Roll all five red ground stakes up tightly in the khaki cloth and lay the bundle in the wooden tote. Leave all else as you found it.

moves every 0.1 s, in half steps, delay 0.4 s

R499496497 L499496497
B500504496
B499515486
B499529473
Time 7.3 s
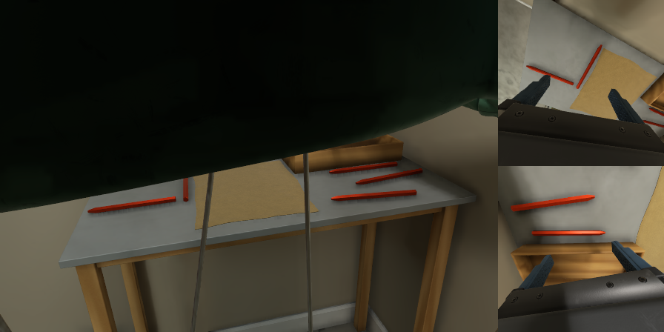C522 R570570477500600500408500460110e626528364 L441544465500600500591500541110e353488373

B500541461
B500551451
B501557444
B500559443
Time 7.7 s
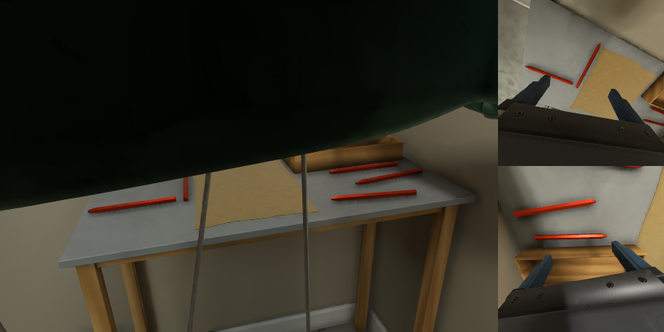C522 R572570473500600499407499462110e625528360 L443544465500600499593501538110e352488374

B500557446
B499552451
B499543459
B499530471
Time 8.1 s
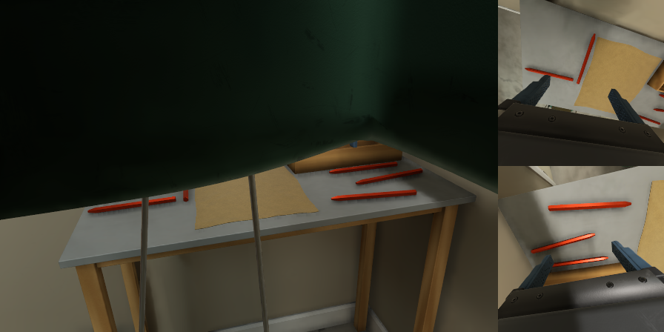C522 R577569449500600500403500477110e614528332 L448543461500600500597500523110e345488385

L502496497 B499517483
hold
hold
hold
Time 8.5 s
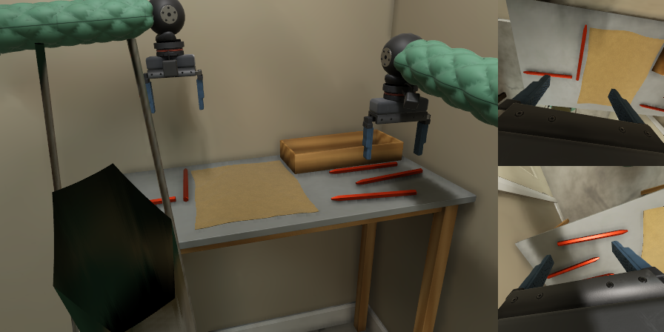C522 R579569427500600500400500491110e597528302 L454544458500600500600500509110e342488400

hold
hold
hold
hold
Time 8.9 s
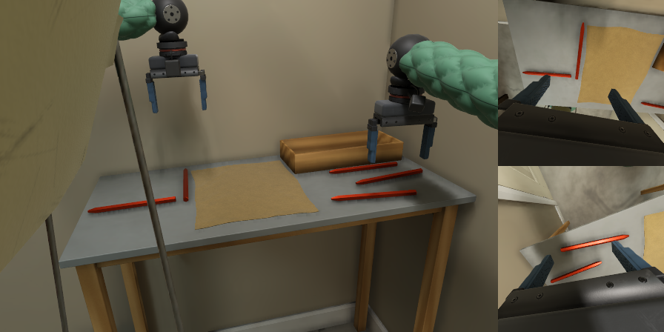C522 R581570426500600500400499493110e596528300 L455544457499600500600501508110e342488400

hold
hold
R503496502500488500460 L500514493500498500460
R507494507500474500460 L498532489500498500460
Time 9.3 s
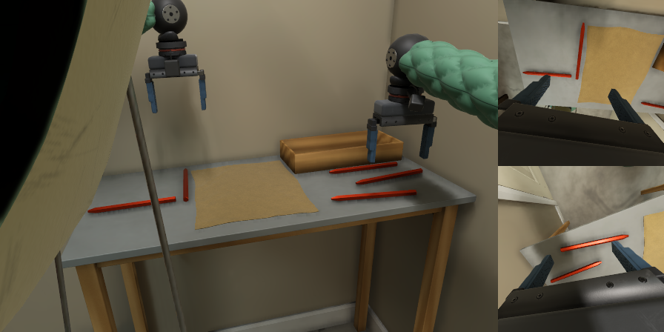C522 R580569425500600500400500492110e596528300 L454543457500600500600500508110e341488400

R512496510500460500460 L496556483500496500460
R516502513500446500460 L496574476501496498460
R516512515500438500469 L497586472501494498460e511542479
R517518514502436501500 L497590472502494501477e515540481
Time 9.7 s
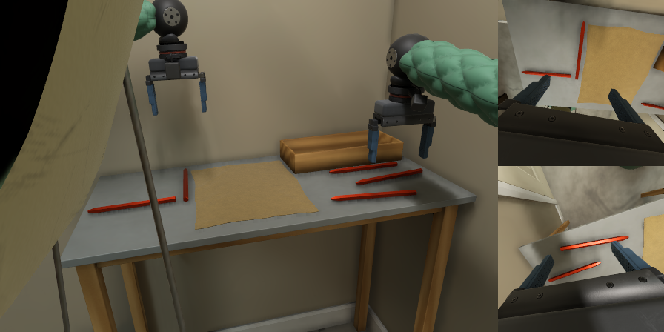C522 R581570426500600500401500483086e598526301 L455547456500600499600500509102e341490399

R516522513502434501500 L500590471502494501500e518540480
R512524510500434500500 L499580476500494500500
R509524508501434498500 L499562480
R510526507503434499500 L498554482500496500500
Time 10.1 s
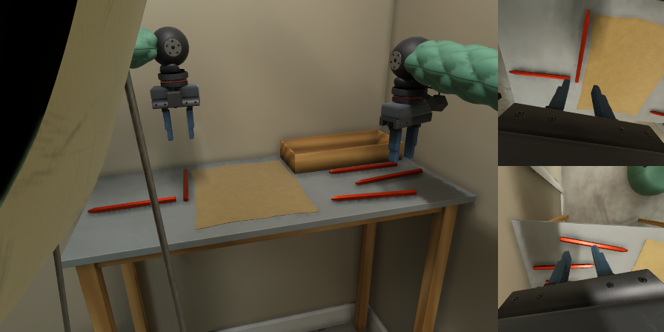C522 R584572430500600499415500447039e604519304 L454563452500600500599500512039e341497395

R507526504502436501500e508486524 L499538487
R507524504500438500500e502492525 L498528492
R504520505500448500500 L498512496
R503516502500458500500 L498502496501498498500
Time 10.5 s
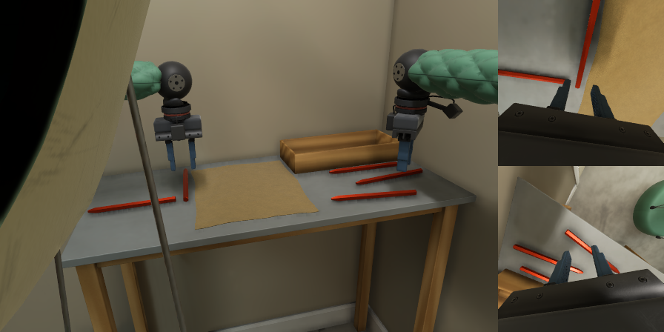C522 R588579432500600500457500410039e612509308 L454582447499600499599501516039e343506389

R500512500502468501500
R500506500502476501500
R501500498500488500500
R499498497
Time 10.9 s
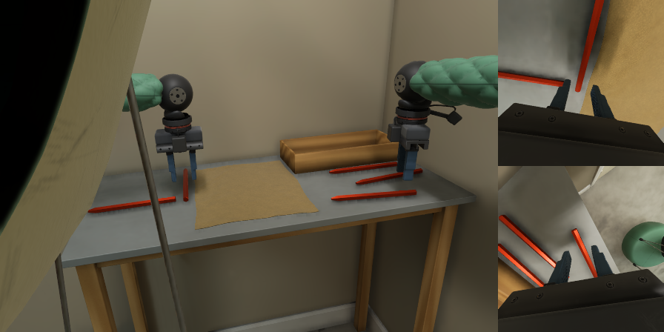C522 R589584434500600500493500400039e613507311 L454586446500600500599500517039e344508388

hold
hold
hold
hold
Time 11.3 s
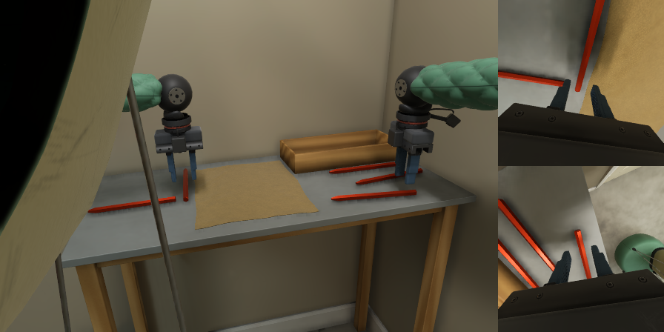C522 R589586434500600500508500400039e614505312 L454586446500600500598500518039e343508388

R498494496 L498496496
R496492495 L496494495
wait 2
R499496497
hold
R498502499 L498502499
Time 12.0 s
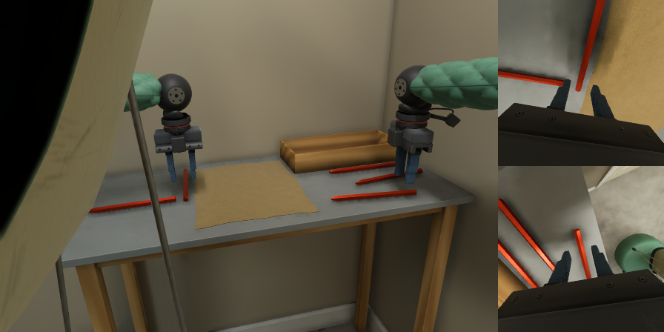C522 R589586434500600500508500400039e614505312 L454585446500600500598500518039e343508388

R497516501501498498500 L498516499
R499530502 L497532498
R500538500 L497538498
R497534498 L498534499e522508503
R498528496 L499528497
R499514497500500500461 L499516497500502500461
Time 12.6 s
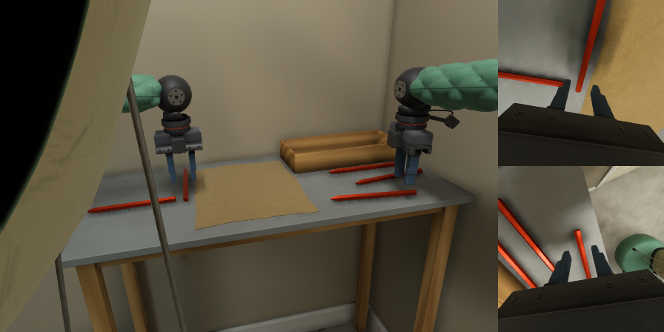C522 R589589434500600500508500400039e613507312 L454588446500600500598500518039e344510387

R499504497
hold
hold
hold
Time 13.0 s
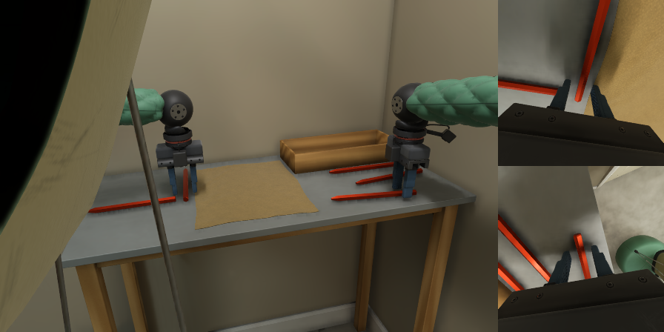C522 R589596434500600500508500400039e611510313 L454596446500600500598500517039e346511386

hold
R499490497 L498492499
R499470497 L498472499
R490454501 L500456500502506501500
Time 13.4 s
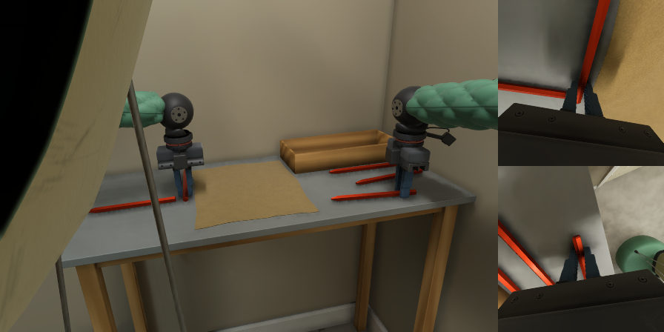C522 R589597434500600500508500400013e611510313 L454596446500600500599500517014e346512386

R460452510500498500500 L503458502502522501500
R429460521 L509470508500540500500
R407470530500496500500e457542548 L517476518500552500500
R393478536500496500500 L524480522500560500500
R385486537500496500500 L527482525500562500500e543466537
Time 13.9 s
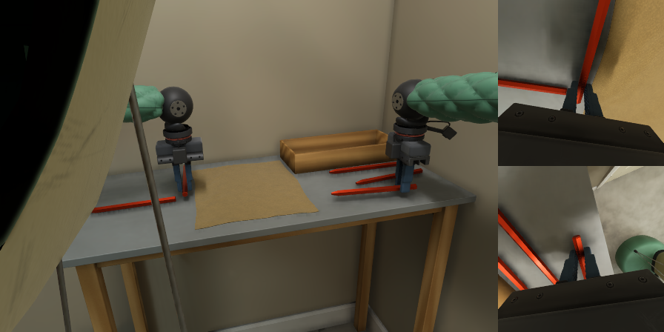C522 R588592435500600500508500400013e612508313 L454592446500600500599500515014e345510387

R388488537502496501500 L527486525500562500500e544466536
R389492535502496501500 L529490526500562500500e549472532
R386494536502496501500 L529492526501564498500e551476528
R386496536500496500500 L527496525501562498500e551480524
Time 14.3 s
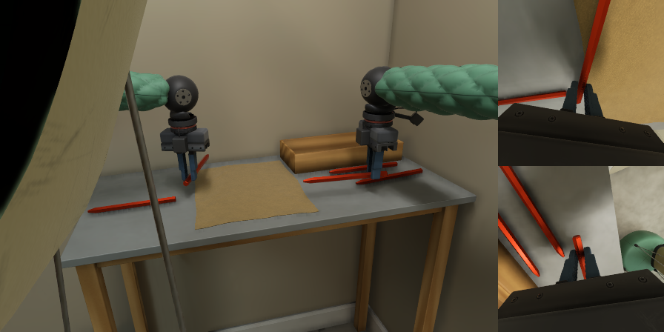C522 R566585442500600500511500401013e603516324 L459586450500600500596500472014e350502395

R388500537500496500500 L526498526503560499500e552482522
R392502534500496500500 L525500524502558501500
R398502532501496503500 L524498522500554500500
R416502526502496501500 L521500516500546500500
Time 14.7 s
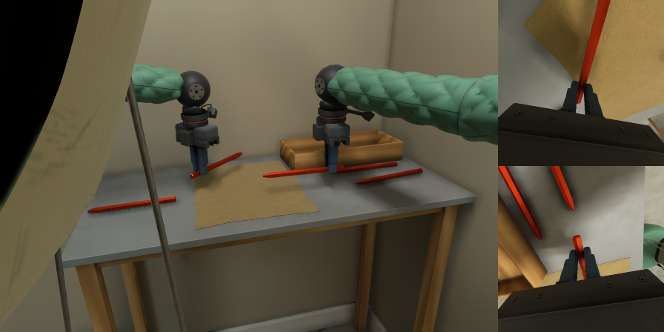C522 R545585450500600500514500401013e593523333 L465585456500600499576500435014e356497399

R432502520 L516500513501536498500
R448500514500498500500 L512498508501526498500
R463500509 L507498504501518498500
R483498504
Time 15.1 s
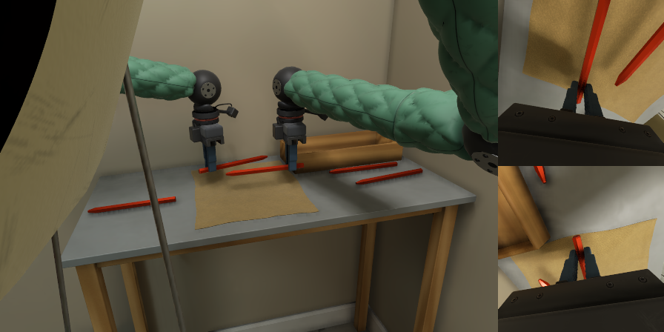C522 R519586460500600500517500402013e576531347 L471586462499600500537500407014e366492404

L500496500500502500500
hold
hold
R498510499 L498512496
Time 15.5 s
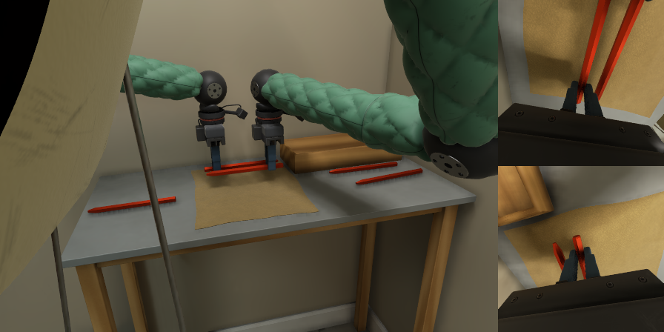C522 R510587463500600500519500402013e570532351 L474587464500600500519500402014e368492404

R498524499 L497526498
R498528496 L497528498e528514497
R499526497 L499526497
R499522497 L499522497
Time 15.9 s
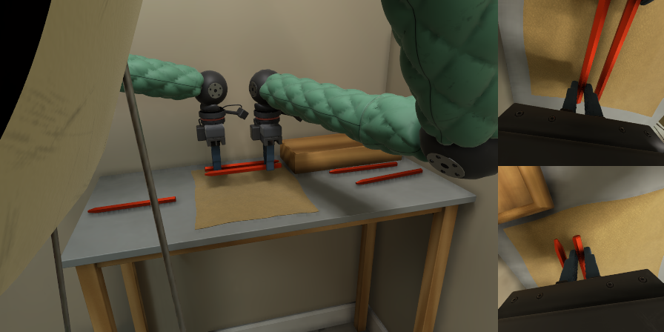C522 R509587463500600500519500402013e570532351 L474587465500600500519500402014e369492405

R499516497500500500510 L499516497500502500510
R499508497500500500508 L497506498500502500508
hold
hold
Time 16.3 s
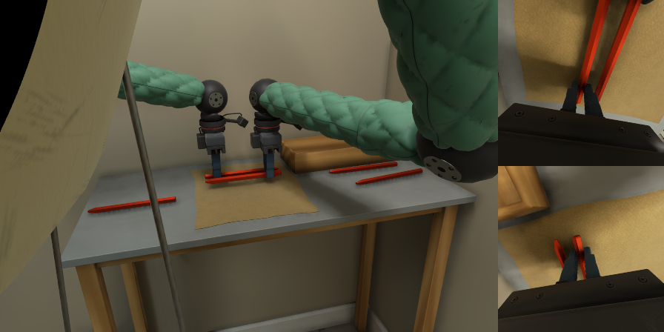C522 R509594463500600500519500402013e569533351 L474594465500600500519500402014e371495403

R497492498 L499494497
R497476498 L499478497
R504460498e498498511 L493460496
R531454496e514490504 L472450481501498498500
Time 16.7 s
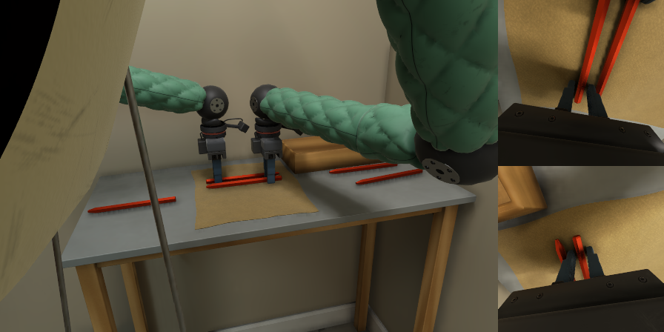C522 R510596463500600500519500402021e568534351 L473596465500600500518500402024e372495403

R560458496500496500500e532480499 L446454462
R587464495 L420464448500498500500
R603474493500496500500 L404476438e402488482
R614480493500494500500 L396486432500498500500e398490474
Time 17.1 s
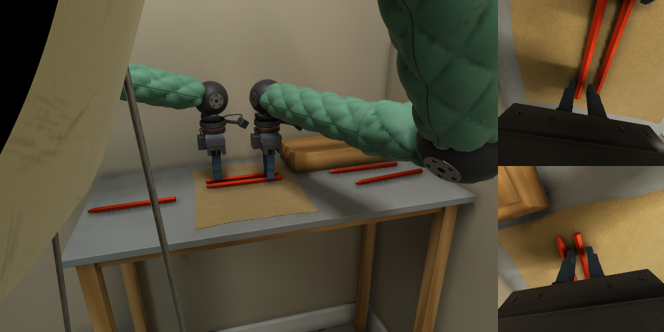C522 R511591463500600500519500402021e571533350 L472590464500600500518500402022e366493404

R613488495500494500500 L397492435500496500517e403496466
R613494495500496500500 L398502433e408498462
R613494495500496500517 L404504438
R616496494501494498500 L416506445499498502500
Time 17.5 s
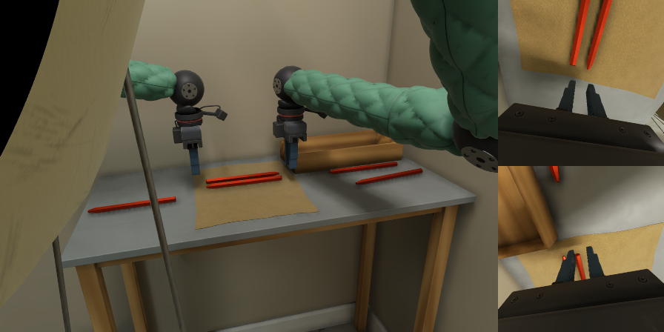C522 R528585462500600500521500402021e581528346 L457584454500600500519500402022e348490401

R614500493501494498500 L431506455
R609502494500496500500 L450506467
R603502496500496500500 L465506477
R587504495500496500500 L483502486498500499500
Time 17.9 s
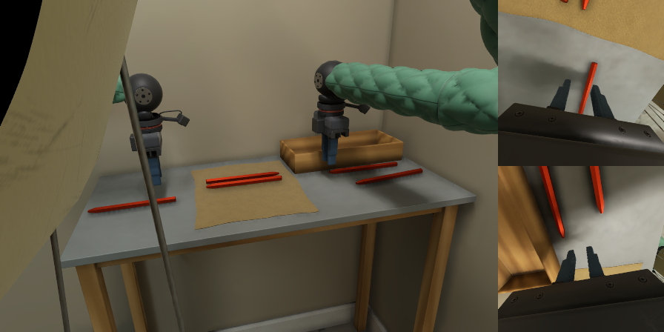C522 R553584461500600500525500403021e593520340 L436584441500600501521501402039e325488393

R571504494500496500500
R554502494
R538498496
R517496496501500498500
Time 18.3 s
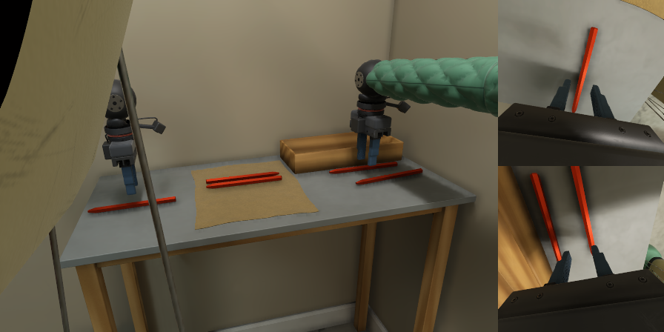C522 R577585460500600500529500404038e602512336 L424586434500600501522501402039e314488387

L497498498
R497496498
hold
R498500499 L498500499
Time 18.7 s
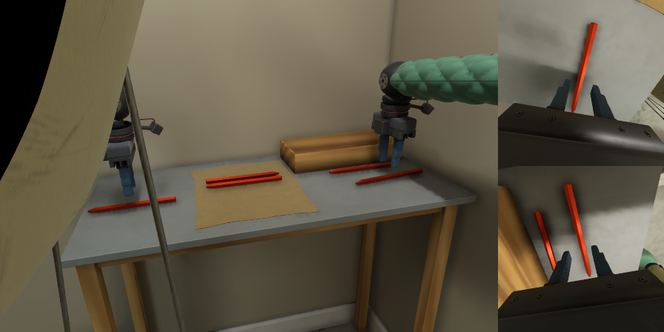C522 R590586459499600500531500405038e606508335 L423586433500600500522500402039e314488386

R499512497 L498514499
R499528497 L498528499
R497536498 L499536497e521516504
R497534498e469526518 L498536499
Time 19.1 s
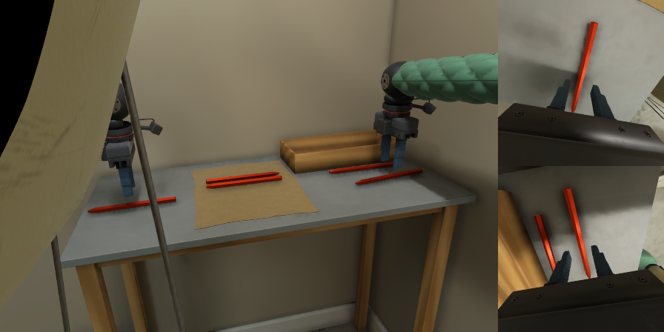C522 R591586459500600500531500405038e606508334 L423586433500600500522500402039e314488386

R498526499 L498528499
R499516497500500500461 L498518499500500500461
R499504497
L498500496
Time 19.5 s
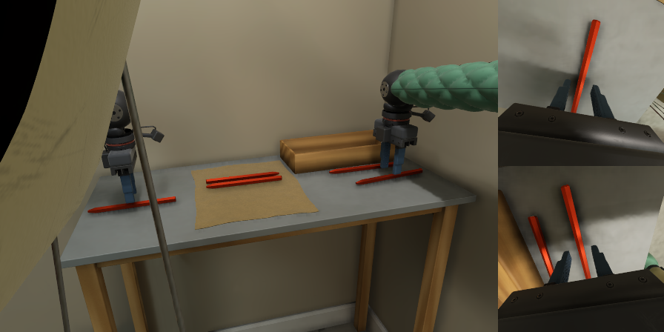C522 R591593459500600500531500405038e603512335 L423593433500600500522500402039e316491386

hold
hold
hold
R498492499 L498494499
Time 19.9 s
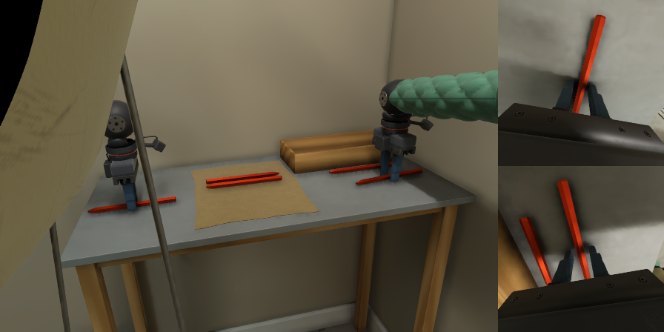C522 R591597459500600500531500405019e602513335 L423597434500600499522500402018e317492385

R498474499 L498476499
R496456499 L504456501
R482452510500506500500 L532452506
R467458521500512500500 L563458513
R459474530500512500500 L590470523500502500500e583504549
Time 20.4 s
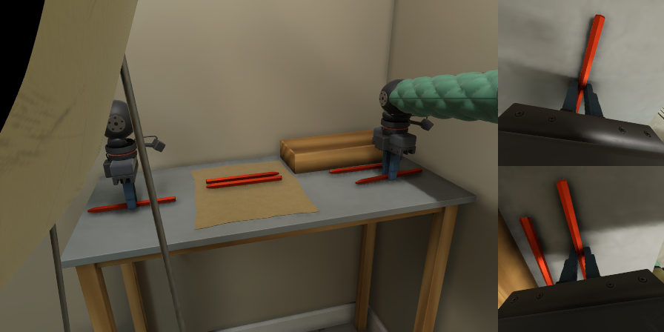C522 R591595459500600500531500405013e602512335 L423595434500600500522500402014e316492385

R460490531500510500500 L605478530e600506551
R468498524500508500500 L614484531e611512546
R475498517501506498500 L617490529503502499500e617514540
R487498506501504498500 L614494526e620514535
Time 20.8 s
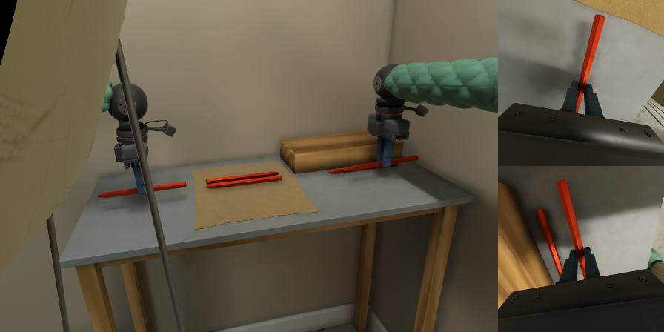C522 R586587463500600500525500403013e602511337 L433587436500600500522500402014e321490389

L611496524501502498500e623514530
L612498525e628514524
R498496496 L605502525500502500500e625512517
L587504523e610510510
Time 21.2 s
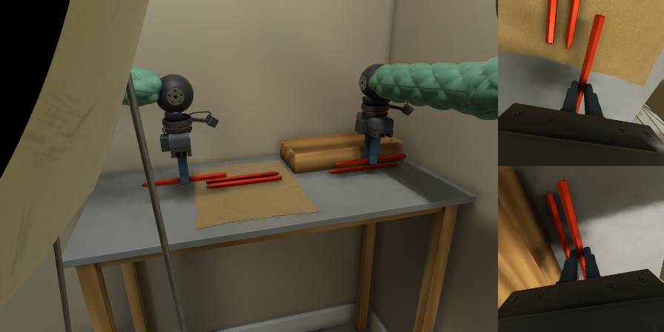C522 R580588469500600500520500402013e597514343 L458585443500600500520500402014e342492398

R497496498 L573506519503502499500e598510504
L551502514e571506501
L536500507e559506500
L518498502
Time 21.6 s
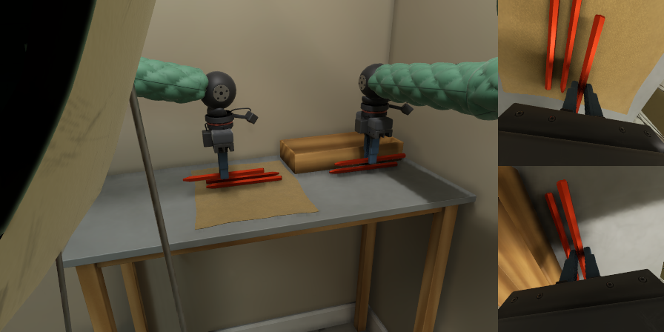C522 R580588468500600500520500402013e597514343 L483586449499600499519499402014e367494403

hold
hold
hold
R499510497 L498510499
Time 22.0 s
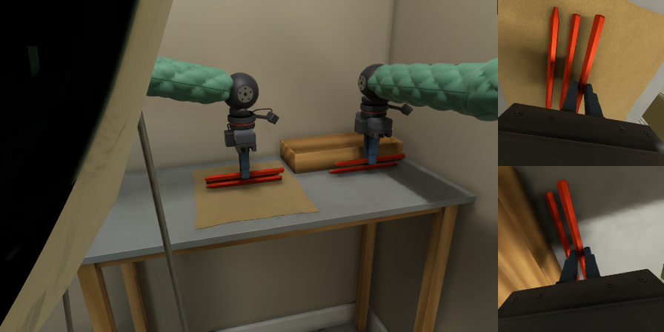C522 R580588469500600500520500402013e597515343 L494587452500600500518500402014e381494404

R499524497 L498524499
R498530499 L498530499
R498526499 L499526497
R499520497 L498522496
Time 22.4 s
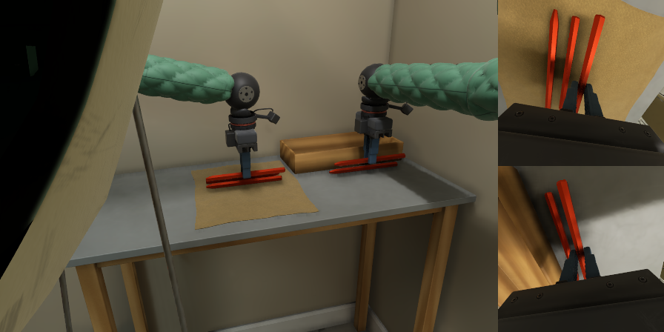C522 R580588468500600500520500402013e597515343 L494587452500600501518501402014e381495404

R499514497500500500510 L498516496500500500510
R499504497500500500508 L498506499500500500508
hold
R499496497 L497496498
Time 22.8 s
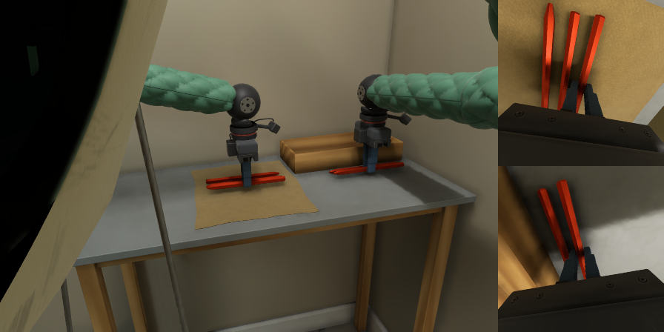C522 R580595469500600500520500402013e595517344 L494595452500600500518500402014e384498402

R497494498 L497494498
R497476498 L498478499
R498458499 L497458501
R499450504 L494446513e507474514
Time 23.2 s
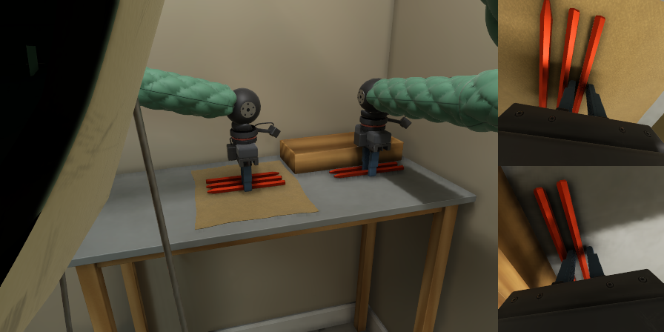C522 R580597468500600500520500402021e594517344 L494596452500600500518500402022e384499401

R497454508500500500535 L493448526500500500540e513472516
R493466514 L492464535500500500540e522482510
R494484517 L492488531498500499540e527496503
R495494511 L495496518500500500540
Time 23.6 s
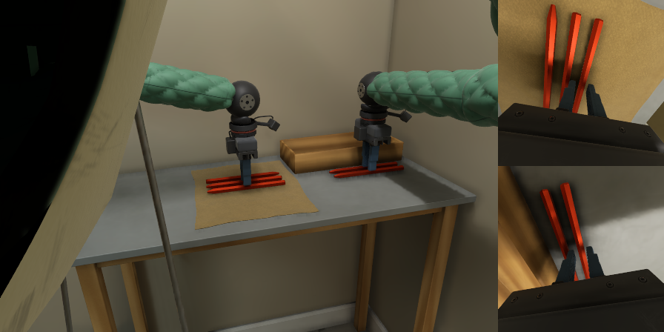C522 R580591469500600500520500402021e595516344 L493591452500600500518500402022e383497402

L499498504500500500540
R499494497 L499496497500500500539
hold
hold
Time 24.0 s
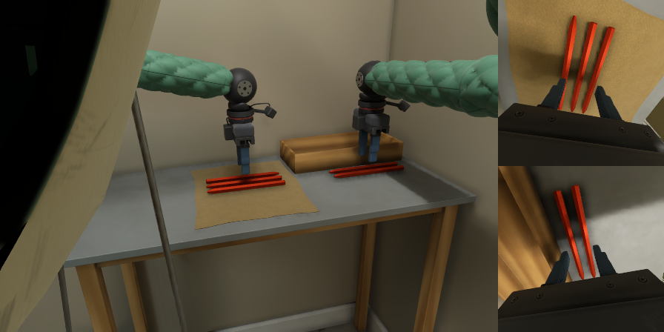C522 R579586472500600500520500402055e595514346 L492585460500600500519500402062e383493405

hold
hold
hold
hold
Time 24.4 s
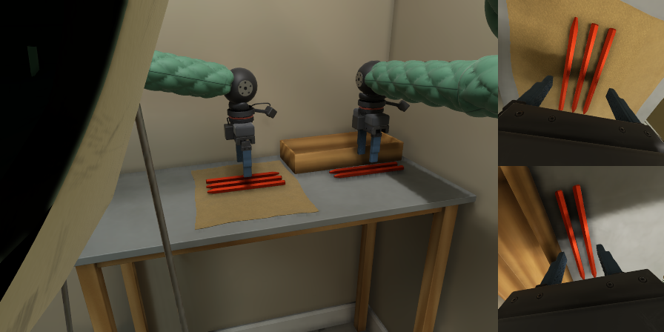C522 R579586472500600500520500402056e595514347 L492585460500600500518500402101e383492405

R498512499 L498514499
R498528499 L498530499
R497536498 L498538496
R498534499 L497536498
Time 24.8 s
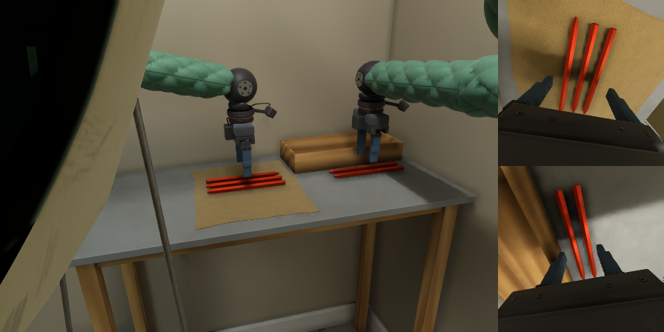C522 R579586472500600500520500402056e595514347 L492586460500600500518500402101e383492405

R499526497 L499526497
R498514496500500500460 L498514499503500499460
R498506496502500501460 L498506496501500498460
R497500498503500499460 L498500496500500500460
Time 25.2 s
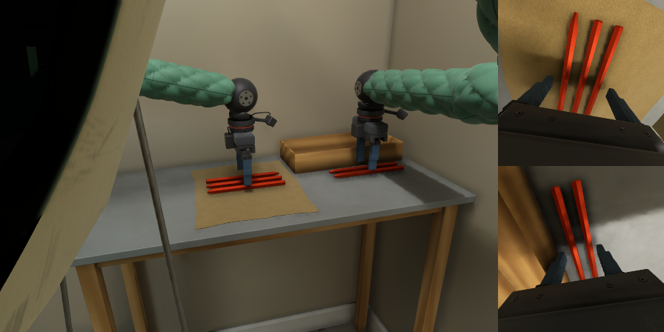C522 R579594473500600500520500402056e592517348 L492594460500600499518500402101e386496403

R499496497501500498460 L499496497500500500460
R499498497500500500470 L499496497500500500467
hold
hold
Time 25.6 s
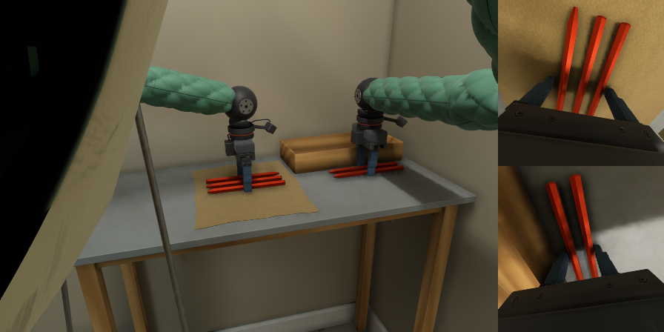C522 R579597473500600500520500402038e592517348 L492596460500600500518500402086e387498402

hold
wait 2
R499494497 L498498499500500500510
R499478497
R496456495
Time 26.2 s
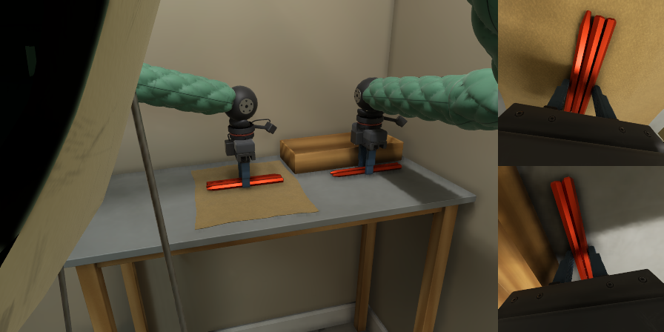C522 R579597473500600500520500402028e592517348 L492596460500600500518500402044e387498402

R476450478
R452456459500498500500 L498492496
R428462453498496499500 L498474496
R407468459500496500500 L494458498
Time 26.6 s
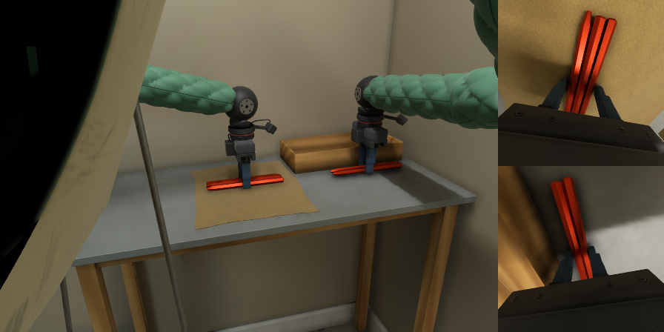C522 R579594473500600500520500402028e592517347 L492597460500600500518500402054e387498402

R394478465500496500500e470528502 L474450514e491476513
R392484472 L449452531500500500478e476470515
R390490478499496502500 L423460548e465476510
R389492480 L409476555e461484505
